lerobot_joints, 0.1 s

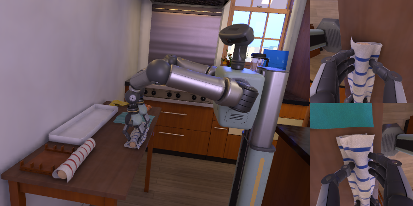R joints 104 18 -115 88 -73 21 -21, 534 -98 36, -13 -1 -99, -99 1 13, 31, tips 0 -25 144, 23 24 146, 0 24 146, -23 24 146. L joints 105 15 -116 88 -70 21 -18, 533 73 34, -11 0 -99, 99 -1 -11, 34, tips 0 27 145, 23 -24 147, 0 -24 147, -23 -23 146. Torso joints 684. Base. Camera 315 1155 545, 11 -96 -27, -99 -14 8
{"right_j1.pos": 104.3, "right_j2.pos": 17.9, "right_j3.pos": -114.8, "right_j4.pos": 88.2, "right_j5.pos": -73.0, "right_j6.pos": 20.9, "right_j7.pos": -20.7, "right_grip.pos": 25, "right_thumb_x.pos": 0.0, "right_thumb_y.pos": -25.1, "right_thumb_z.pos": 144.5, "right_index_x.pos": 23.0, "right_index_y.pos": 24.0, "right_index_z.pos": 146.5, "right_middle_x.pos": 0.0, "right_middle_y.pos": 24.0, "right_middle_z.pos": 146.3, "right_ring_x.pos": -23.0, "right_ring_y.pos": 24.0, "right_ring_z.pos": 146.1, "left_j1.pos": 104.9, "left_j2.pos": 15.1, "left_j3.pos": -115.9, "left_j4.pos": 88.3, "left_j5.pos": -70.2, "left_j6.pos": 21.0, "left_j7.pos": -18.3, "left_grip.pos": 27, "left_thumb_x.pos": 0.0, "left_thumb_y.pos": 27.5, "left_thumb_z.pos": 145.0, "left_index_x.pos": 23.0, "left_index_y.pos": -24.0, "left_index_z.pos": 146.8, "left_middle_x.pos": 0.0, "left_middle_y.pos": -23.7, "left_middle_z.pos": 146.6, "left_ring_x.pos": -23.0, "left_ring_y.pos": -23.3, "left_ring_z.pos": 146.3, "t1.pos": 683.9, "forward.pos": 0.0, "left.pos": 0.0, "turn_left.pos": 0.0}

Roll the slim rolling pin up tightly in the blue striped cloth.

{"right_j1.pos": 105.2, "right_j2.pos": 17.5, "right_j3.pos": -116.4, "right_j4.pos": 88.5, "right_j5.pos": -71.5, "right_j6.pos": 21.8, "right_j7.pos": -20.3, "right_grip.pos": 28, "right_thumb_x.pos": 0.0, "right_thumb_y.pos": -28.6, "right_thumb_z.pos": 144.5, "right_index_x.pos": 23.0, "right_index_y.pos": 28.0, "right_index_z.pos": 146.5, "right_middle_x.pos": 0.0, "right_middle_y.pos": 28.1, "right_middle_z.pos": 146.3, "right_ring_x.pos": -23.0, "right_ring_y.pos": 28.1, "right_ring_z.pos": 146.2, "left_j1.pos": 104.9, "left_j2.pos": 15.0, "left_j3.pos": -115.9, "left_j4.pos": 88.1, "left_j5.pos": -70.2, "left_j6.pos": 21.2, "left_j7.pos": -18.5, "left_grip.pos": 27, "left_thumb_x.pos": 0.0, "left_thumb_y.pos": 28.5, "left_thumb_z.pos": 144.4, "left_index_x.pos": 23.0, "left_index_y.pos": -27.6, "left_index_z.pos": 146.8, "left_middle_x.pos": 0.0, "left_middle_y.pos": -27.2, "left_middle_z.pos": 146.6, "left_ring_x.pos": -23.0, "left_ring_y.pos": -27.9, "left_ring_z.pos": 146.3, "t1.pos": 683.6, "forward.pos": 0.0, "left.pos": 0.0, "turn_left.pos": 0.0}
